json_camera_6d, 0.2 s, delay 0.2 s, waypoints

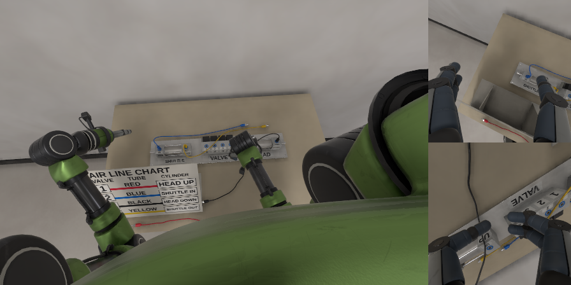R 120 75 927, -20 20 96, -91 -39 -11, 25, tips 0 -22 129, 12 20 131, -12 20 131. L -382 -14 712, -27 -2 96, 91 -34 25, 126, tips 0 75 145, 12 -74 147, -12 -74 147. Base. Head -19 67. Camera 1822, 0 -40 -92
{"right": {"position": [0.120, 0.075, 0.927], "rotation": [-0.351, 0.900, -0.258, -0.914, -0.389, -0.115], "gripper": 0.025, "thumb": [0.000, -0.022, 0.129], "index": [0.012, 0.020, 0.131], "middle": [-0.012, 0.020, 0.131]}, "left": {"position": [-0.382, -0.014, 0.712], "rotation": [-0.319, -0.941, -0.114, 0.907, -0.338, 0.250], "gripper": 0.126, "thumb": [0.000, 0.075, 0.145], "index": [0.012, -0.074, 0.147], "middle": [-0.012, -0.074, 0.147]}, "base": [0.000, 0.000, 0.000], "head": [-0.329, 1.162]}

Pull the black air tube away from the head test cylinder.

{"right": {"position": [0.151, 0.089, 0.945], "rotation": [-0.218, 0.957, -0.190, -0.973, -0.228, -0.034], "gripper": 0.024, "thumb": [0.000, -0.022, 0.130], "index": [0.012, 0.020, 0.131], "middle": [-0.012, 0.020, 0.131]}, "left": {"position": [-0.382, -0.014, 0.712], "rotation": [-0.318, -0.941, -0.114, 0.907, -0.337, 0.251], "gripper": 0.126, "thumb": [0.000, 0.075, 0.145], "index": [0.012, -0.074, 0.147], "middle": [-0.012, -0.074, 0.147]}, "base": [0.000, 0.000, -0.001], "head": [-0.327, 1.147]}
